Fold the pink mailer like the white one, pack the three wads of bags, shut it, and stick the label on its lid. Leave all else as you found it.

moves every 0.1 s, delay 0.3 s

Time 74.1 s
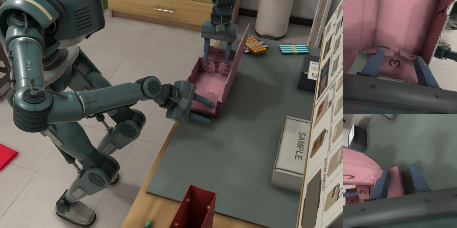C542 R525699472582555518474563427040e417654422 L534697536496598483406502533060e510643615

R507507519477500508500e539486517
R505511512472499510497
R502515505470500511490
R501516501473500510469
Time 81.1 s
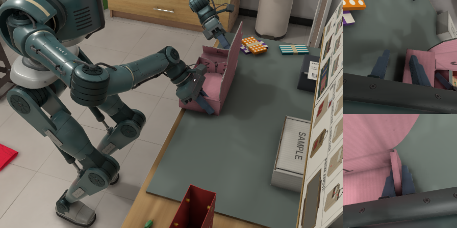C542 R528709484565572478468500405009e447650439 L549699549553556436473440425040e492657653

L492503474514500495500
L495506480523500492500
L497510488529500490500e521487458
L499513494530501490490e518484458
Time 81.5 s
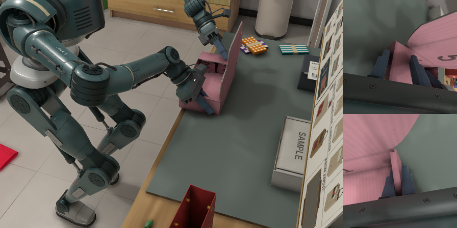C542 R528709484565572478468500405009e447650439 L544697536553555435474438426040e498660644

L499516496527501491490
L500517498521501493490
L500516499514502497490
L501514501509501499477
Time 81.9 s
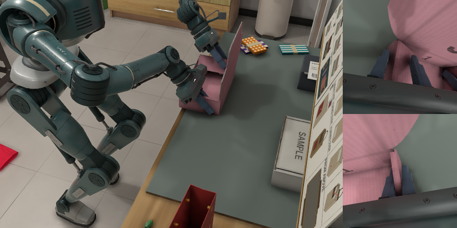C542 R528709483565572477467500406009e447650439 L543699531562568460469474409041e506655628

L501512502
L501512502
L501513503501501502500
L501515503
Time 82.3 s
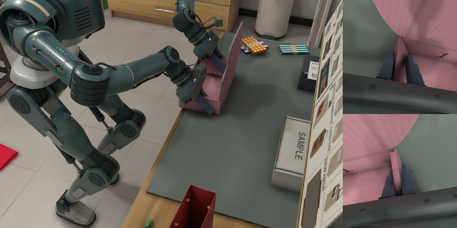C542 R528709483565572477467500406009e447650439 L543702533568569477468500405022e509654620

L501519502
L500523501
L500526501
L500524500501501503495
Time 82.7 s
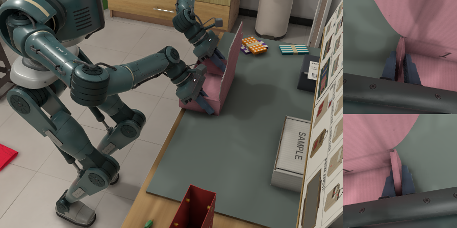C542 R528709483565572477467500406009e448650439 L544703534569569476467500406015e508654621

L500523500
L500521500500501501500
hold
hold
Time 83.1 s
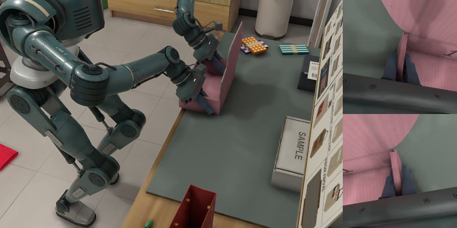C542 R528709483565572477467500406009e448650439 L544707534568570477468500405012e508656620

hold
hold
hold
L500521499500502500497
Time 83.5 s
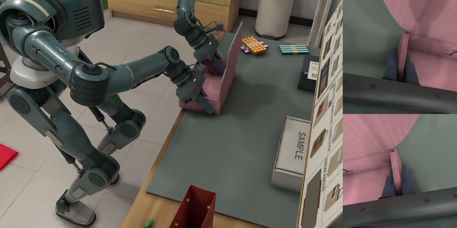C542 R528709483565572477467500406009e448650439 L544707534567571478468500405011e508656620

L500523499500502500497
L500523499500502499497
L500522499500502499497
hold
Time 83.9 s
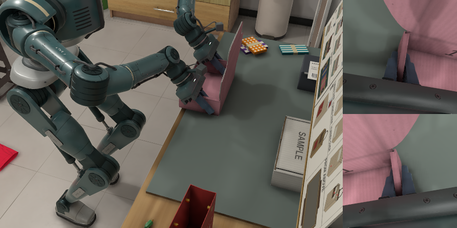C542 R528709483565572477467500406009e448650439 L544707534567571478468500405011e508656620

L500520498499501499500
hold
hold
L500508498500501499524e500500500
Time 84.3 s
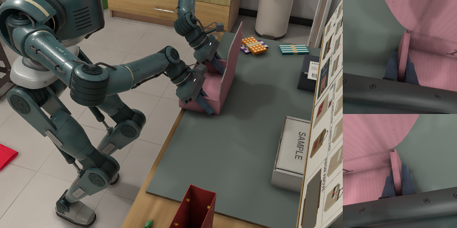C542 R528709483565573477467500406009e448650439 L544708534566571478468500405010e508656620

L500498498e501494499
L500491497499501498500
L499487499499500498500
L494479503499500503500
L487473506498500510500
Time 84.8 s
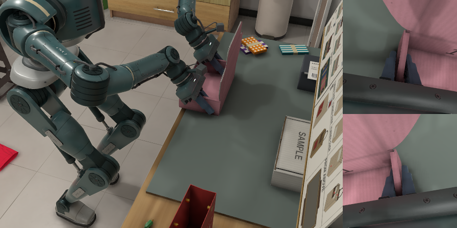C542 R528709483565572477467500406009e447650439 L543707534565572477467500406021e508655620

L484469507498500513500
L487470509499501512540
Re499508500 L504475519501505509540e493483523
Re500503501 L522483530503509506540e488487531
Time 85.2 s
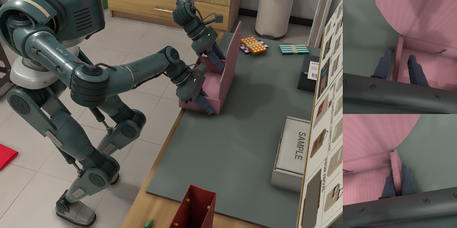C542 R528709484565572478468500405009e447650439 L540699535561575476467497406034e508651623

L534491537507518506536
L536498539511527507500
L537501539512532508500
L536501539512533508500
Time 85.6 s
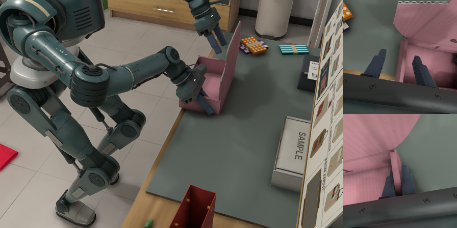C542 R528709484565573478468500405009e447650439 L540687543549583473461493408058e505644632

L536502539512533508500
L535505538512532507500
L533514536508522505500
L530521534504511502500
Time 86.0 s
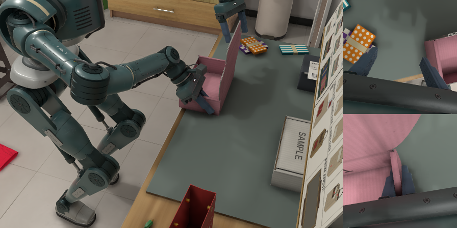C542 R528709484565573478468500405009e448649439 L555687560527592471427500432085e502643640

L519517522
L507507507
hold
hold
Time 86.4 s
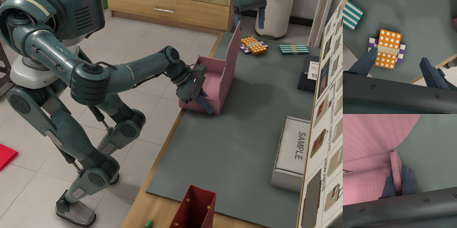C542 R528709484565573478468500405009e448649439 L568691575510596475409499459085e504645635

L504515503501500500500e501502500
L506528505e500508499
L506535502e501511497
L505532498
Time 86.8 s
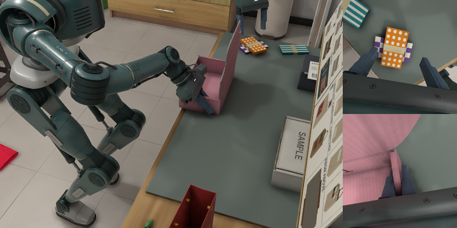C542 R528709484565573478468500405009e448649439 L570693577511596475409500459085e504646635

L503521497
hold
hold
L501501500500500500461
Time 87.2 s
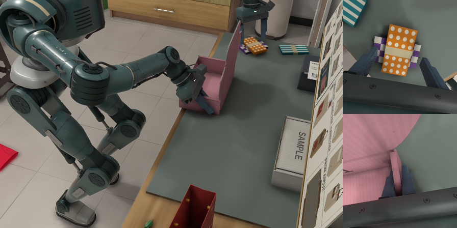C542 R528709484565573478468500405009e448649439 L572705578510597476409500459085e505650634

L501501500
hold
hold
hold
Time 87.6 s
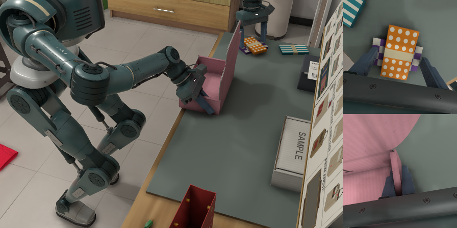C542 R528709484565573478468500405009e448649439 L572707578511597476409500459080e505650633

hold
hold
hold
L501488501
